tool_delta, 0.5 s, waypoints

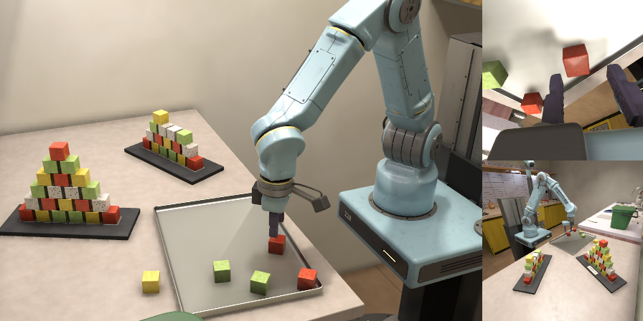R 63 597 891, -1 100 0, 28 0 96, 46. Base. Camera 1543, 0 45 89, 100 0 0

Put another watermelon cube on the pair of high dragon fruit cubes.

R496497509500500498500
